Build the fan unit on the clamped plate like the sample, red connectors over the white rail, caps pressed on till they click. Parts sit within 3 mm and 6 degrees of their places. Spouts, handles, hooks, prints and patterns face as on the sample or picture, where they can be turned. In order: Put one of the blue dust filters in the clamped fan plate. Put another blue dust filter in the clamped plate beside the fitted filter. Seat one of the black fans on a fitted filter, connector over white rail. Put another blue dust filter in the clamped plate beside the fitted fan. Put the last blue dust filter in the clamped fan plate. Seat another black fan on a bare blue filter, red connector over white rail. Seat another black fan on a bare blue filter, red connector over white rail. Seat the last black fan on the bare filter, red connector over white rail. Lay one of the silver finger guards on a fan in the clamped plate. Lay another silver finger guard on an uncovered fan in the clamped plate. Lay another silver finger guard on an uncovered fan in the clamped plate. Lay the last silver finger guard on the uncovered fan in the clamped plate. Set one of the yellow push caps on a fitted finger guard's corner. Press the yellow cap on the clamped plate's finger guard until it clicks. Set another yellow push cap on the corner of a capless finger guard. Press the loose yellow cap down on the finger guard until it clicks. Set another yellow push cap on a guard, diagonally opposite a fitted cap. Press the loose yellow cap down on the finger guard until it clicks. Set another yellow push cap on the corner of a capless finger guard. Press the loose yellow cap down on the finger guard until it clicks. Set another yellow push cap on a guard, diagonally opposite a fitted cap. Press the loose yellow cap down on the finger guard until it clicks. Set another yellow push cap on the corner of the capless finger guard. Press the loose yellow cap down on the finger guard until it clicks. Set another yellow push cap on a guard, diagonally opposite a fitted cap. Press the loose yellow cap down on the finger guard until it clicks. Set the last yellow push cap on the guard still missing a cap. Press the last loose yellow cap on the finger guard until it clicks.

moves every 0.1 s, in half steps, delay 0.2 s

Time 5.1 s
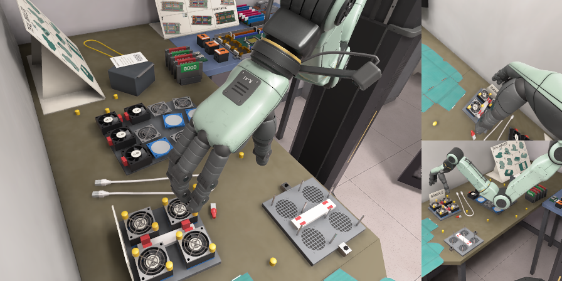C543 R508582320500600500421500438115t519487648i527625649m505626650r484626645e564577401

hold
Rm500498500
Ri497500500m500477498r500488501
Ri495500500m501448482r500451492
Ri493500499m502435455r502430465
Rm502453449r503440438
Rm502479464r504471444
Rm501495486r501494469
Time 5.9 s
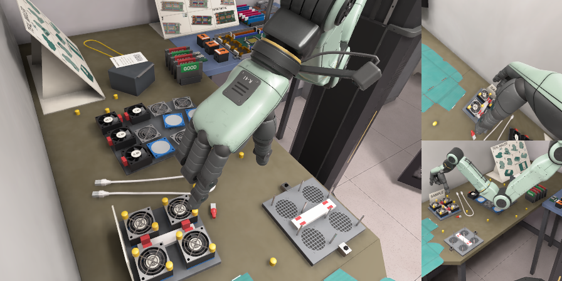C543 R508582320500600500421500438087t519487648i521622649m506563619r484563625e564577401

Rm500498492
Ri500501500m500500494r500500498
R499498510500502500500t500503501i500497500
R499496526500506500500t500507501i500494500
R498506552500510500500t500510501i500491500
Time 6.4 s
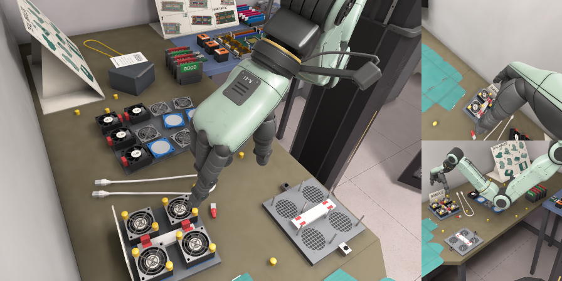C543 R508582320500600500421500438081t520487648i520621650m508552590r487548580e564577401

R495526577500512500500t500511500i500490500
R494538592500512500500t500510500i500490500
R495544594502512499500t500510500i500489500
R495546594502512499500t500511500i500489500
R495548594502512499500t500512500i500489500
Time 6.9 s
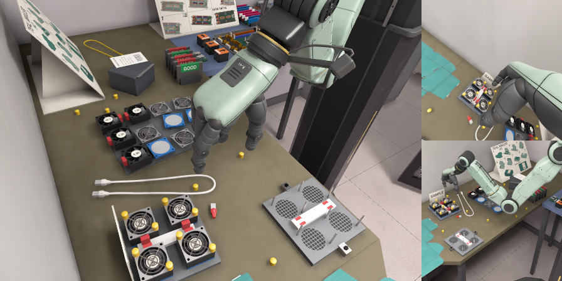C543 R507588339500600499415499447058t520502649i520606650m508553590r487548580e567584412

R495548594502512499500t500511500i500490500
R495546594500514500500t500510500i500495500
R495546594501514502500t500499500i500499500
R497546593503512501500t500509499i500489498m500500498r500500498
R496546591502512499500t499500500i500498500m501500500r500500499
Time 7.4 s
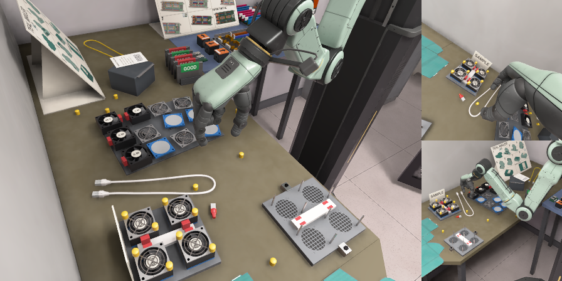C543 R506601365500600499410500457035t520518649i520592650m508553590r487548580e576593433

R494546592500512500500t500504500m500500501
R495548594500512500500t500506500i500496500m499500500
R495546594503514501500t500502500i499501500m499500500r500500501
R496546591503514501500
R496548591501512502500
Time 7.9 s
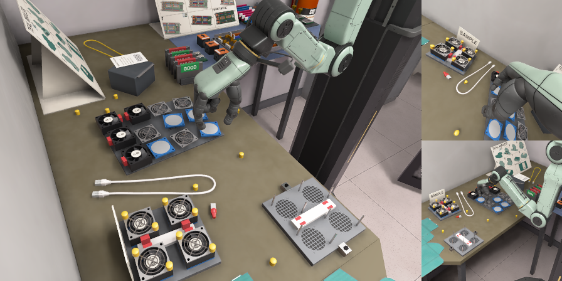C543 R505614391500600499405500468027t519523649i520587650m508552589r487548579e590597451

R496550584501512502500i500502500
R496552572502512499500
R497550550502508499500
R497544527
R499530510
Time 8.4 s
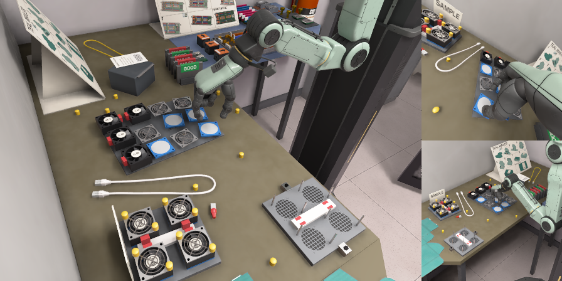C543 R504626412501600499402501478030t519522649i520590650m507552589r487548580e605596459

R501512502501500502500
hold
hold
R500500500
R497512499
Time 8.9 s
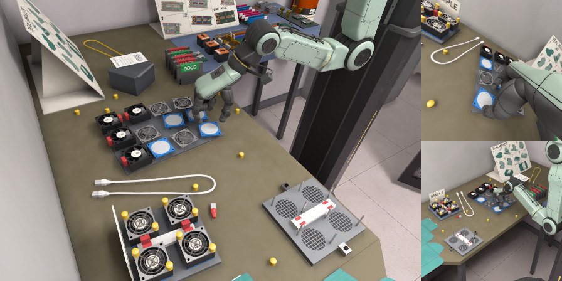C543 R504633416500600500402500480030t519522649i520590650m507552589r487548580e608596461

R496524500
R497526502
R498522501
R501514502
hold
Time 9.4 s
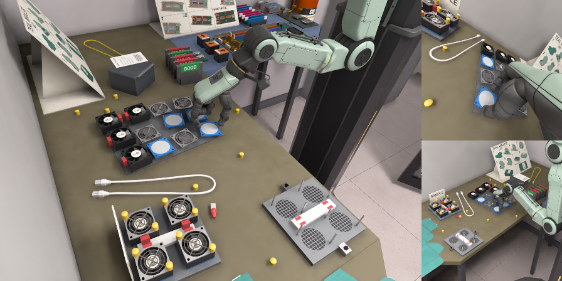C543 R503637416500600500402500480030t519522649i520590650m507552589r487548580e609596461

R500500500
hold
Rt500502500i499499500
Rt500505500i499495500
Ri500492500
Rt500505500i500495500
Rt500504500i501495500
Rt500504500i500496500
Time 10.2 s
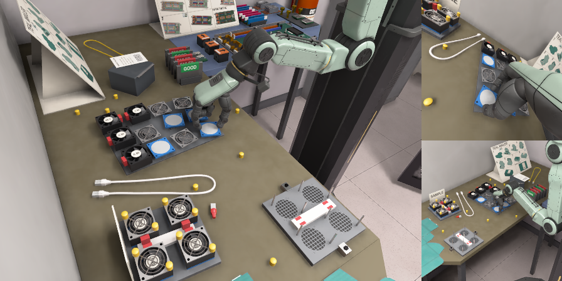C543 R503639416500600500402500480025t519526649i519587650m507552589r487548580e609596461

Rt500500499i500499500
Rt500505499i500494499m500500499r500500499
Rt501510498i501489498m501500496r500500496
Rt501513498i502487497
Rm500500496r500500496
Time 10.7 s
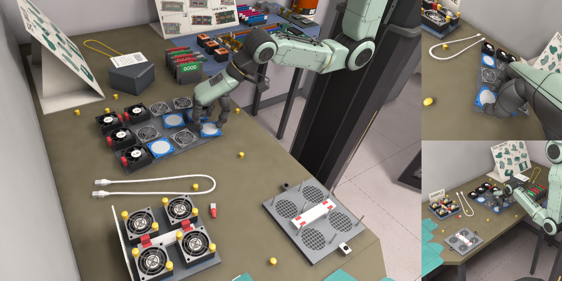C543 R503639416500600500402500480022t519528648i520584650m507552589r487548580e609596461

Rm500500496r500500497
Rm500500496r500500497
Rm500500496r500500497
Rm500500496r500501497
hold
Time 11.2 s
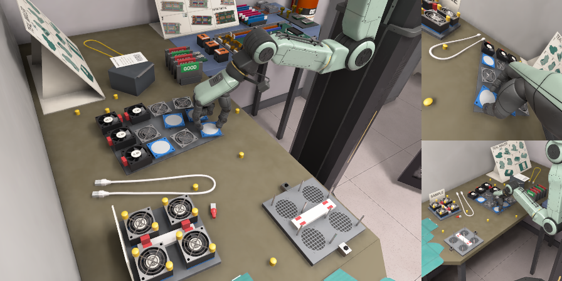C543 R503639416500600500402500480021t519528649i520584650m508552583r487548574e609596461

Rm500501497r500501497
hold
R500496500
R500478500m500501498r500501498
R504458495500498500500
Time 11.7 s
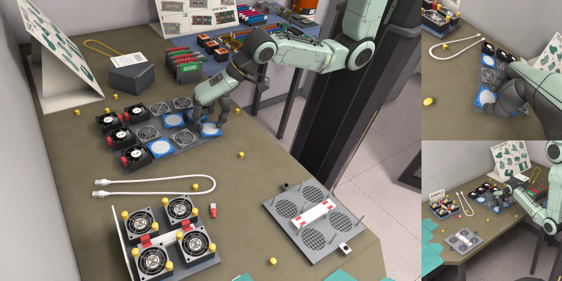C543 R503639416500600500402500480022t519528649i520584650m508553577r487550569e609596461

R520448472500494500500
R540448446500492500500r500501499
R553462429499490498500
R562480419499490498500
R565490417499490498500
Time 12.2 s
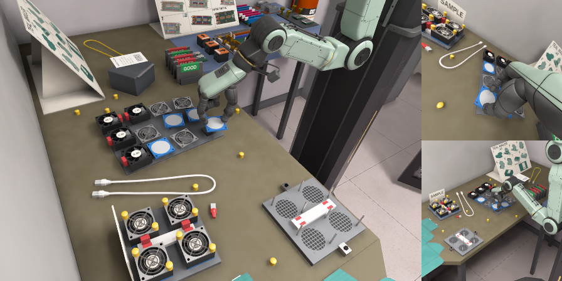C543 R507628410499600500403499476022t519528649i520584650m508554575r487551567e608596462

R565492417498490497500
R564492416496490498500
R567492414497490499500
R569492413499490498500
R570492414498490497500
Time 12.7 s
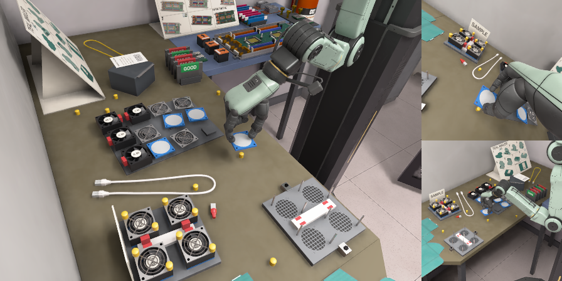C543 R525624387500600499405500467022t519528649i520584650m508554575r487551567e603596465

R576494420498490497500
R585494427499490498500
R588496432499490498500
R589498434496490498500
R590500435498490497500
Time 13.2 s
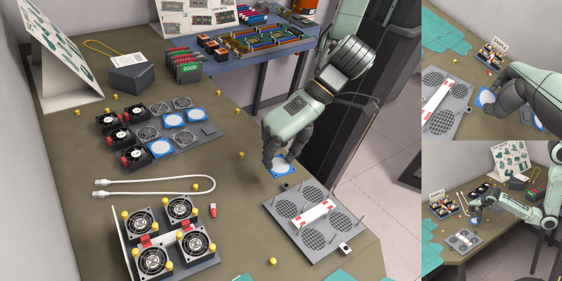C543 R546622365500600499409500459022t519528649i520584650m508554575r487551567e596597458

R591500437499490498500
R585504440499490498500
R577512445498490497500
R554520461
R527526479499498498500
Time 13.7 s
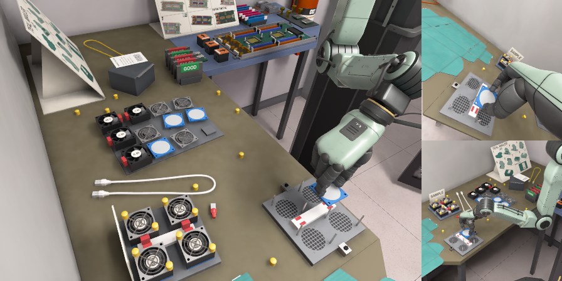C543 R570622348501600498413499451022t519528649i520584650m508554575r487551567e594597448

R509522492
hold
hold
R500500500
hold
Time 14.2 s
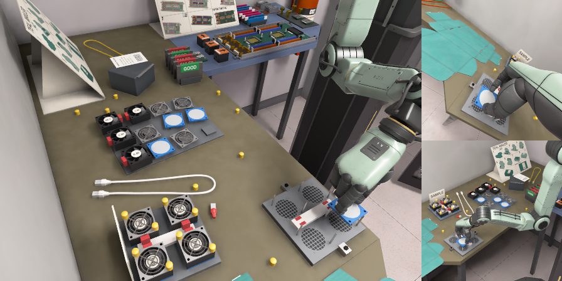C543 R579627342502600497414500449022t519528649i520584650m508554575r487551567e595596444

R503502498503500501500
R504504495505502504500
R504504495
R503506498
R500508500
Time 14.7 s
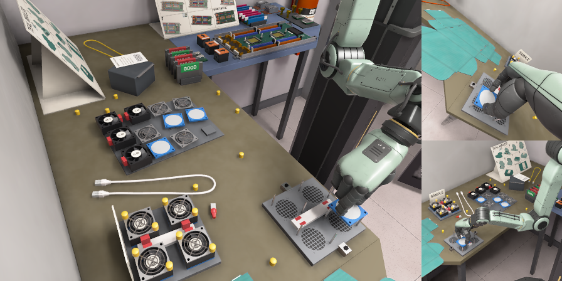C543 R579627341500600499414499449022t519528649i520584650m508554575r487551567e595596443

R498510501
R500518500
R500524500
R500530500
R500534500
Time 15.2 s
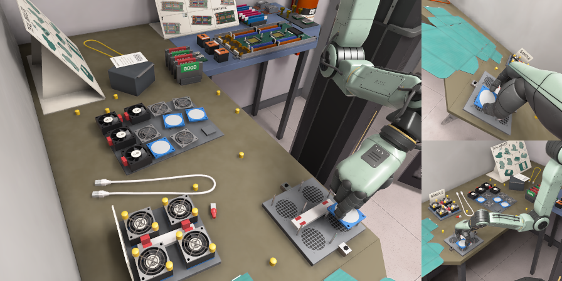C543 R579631341500600499414500449022t519528649i520584650m508554575r487551567e595596443

R500528500
R501520502
R500512500
hold
hold
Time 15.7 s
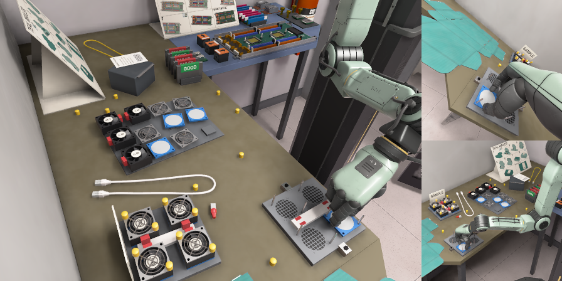C543 R579638341500600499414500449022t519528649i520584650m508554575r487551567e595596445

Rt501513497
Rt501510498i501491498m500499503r500500502
Rt501502499i500499499m500498508r500498506
Rt500496500i499505500m500500509r500495509
Rt500494500i499506500m500500511r500497509
Rt500494500i499506500m500500504r500500507
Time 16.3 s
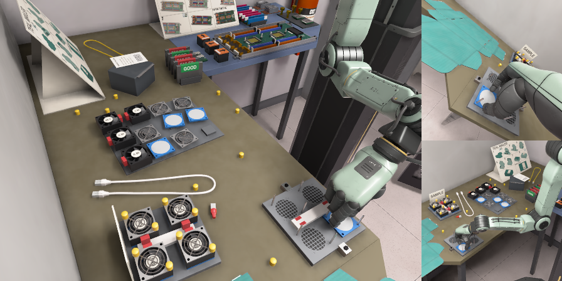C543 R579638341500600499414499449022t520528649i520584650m508552581r487550571e595596445

Rm500500503
Rt500499500m500500502
Rr500500501
hold
R500498500
R500482500i500499500
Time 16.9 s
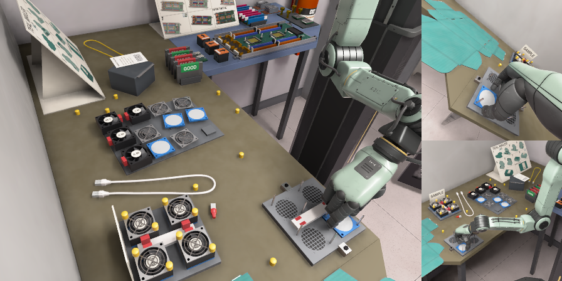C543 R579638341500600499414499449031t519522649i519591650m508553589r487549580e595596445

R498460501
R485438509502502499500
R467426519502504499500
R440444533500506500500
R416474547500506500500
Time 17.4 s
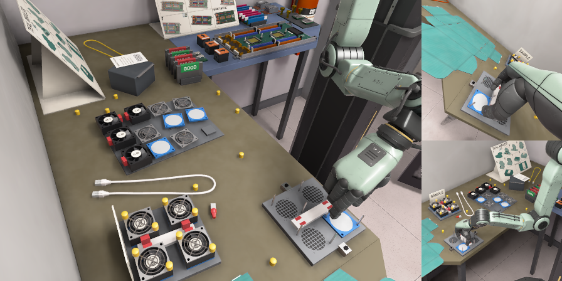C543 R577628342500600499413500450031t519522649i519590650m508553589r487548580e595596444

R404492554503506501500
R403498555501506502500
R404502557501506502500
R406502560501506502500
R408502561499506503500
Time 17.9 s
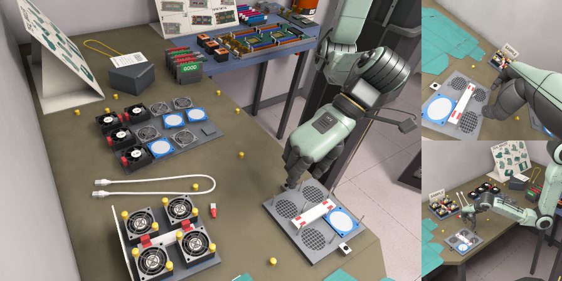C543 R553622356501600499411501455031t519522649i519590650m508553589r487548580e594597451

R410506565499506503500
R415506573501508502500
R423506582501508502500
R431508587501506502500
R437508590501506502500
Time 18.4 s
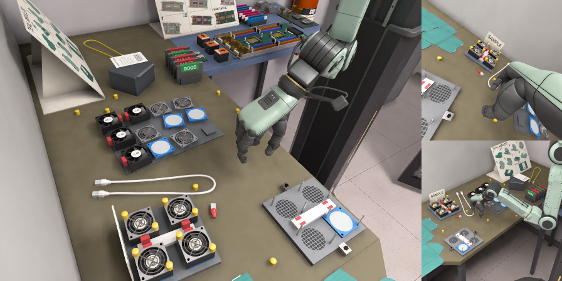C543 R529623375501600500408501460031t519522649i519590650m508553589r487548580e597597458

R442506590501506502500
R443506592501506502500
R444508591501506502500
R446508590502506503500
R447506592502508503500
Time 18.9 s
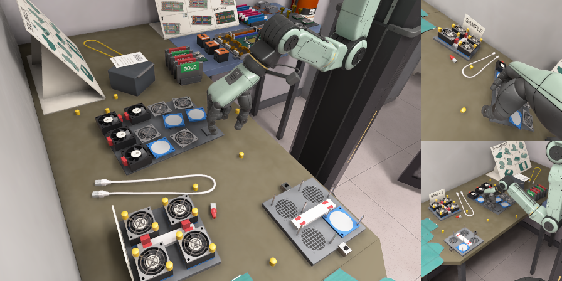C543 R512625400501600499406501465031t519522649i519590650m508553589r487548580e604596461

R447506592501508502500
R448512589503506501500
R450520585503506501500
R460526566
R478534538
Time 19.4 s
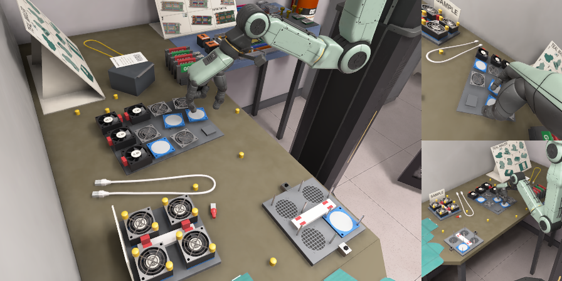C543 R497627425500600499404500471031t519522649i519590650m508553589r487548580e605596457

R491530517
R498514504501502502500
hold
hold
hold
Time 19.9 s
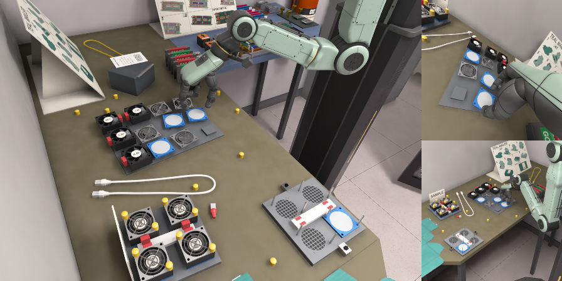C543 R493634433500600500404500472031t519522649i519590650m508553589r487548580e603597455

R498512501
R498522501
R498524501
R498520501
R501512502
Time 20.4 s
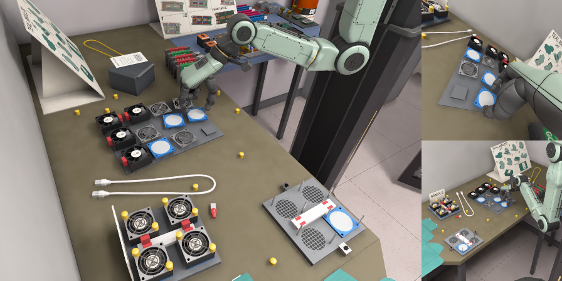C543 R492637433500600500404500472031t519522649i519590650m508553589r487548580e604596455

hold
hold
hold
Rt500504500i500497500
Rt500507500i500493500
Rt500505500i500495500
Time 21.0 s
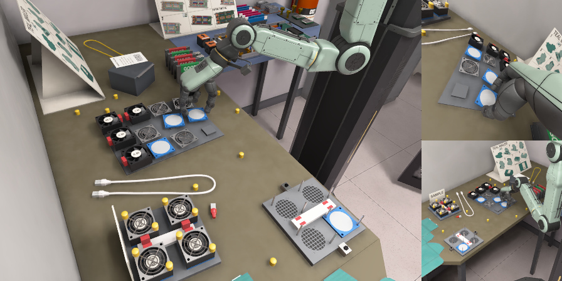C543 R492639433500600500404500472031t519522649i519590650m508553589r487548580e605596455

Rt500504500i501495500
Rt500504500i501495500
hold
Rt500502499i500498499
Rt500507498i500493498m500500498r500500498
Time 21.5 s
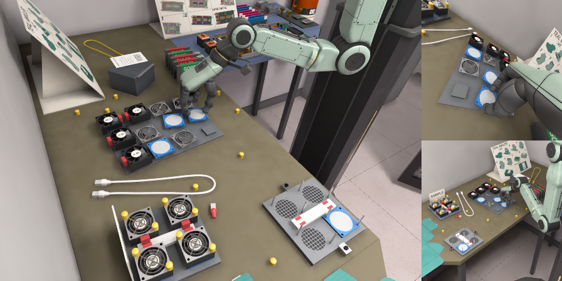C543 R492639433500600500404500472022t520528649i520584650m508553589r487548580e605596455

Rt501512497i501488497m500500496r500500496
Rt501513497i502487497
Rm500500496r500500496
Rm500500496r500500497
Rm500500496r500500497
Rm500500496r500500497
hold
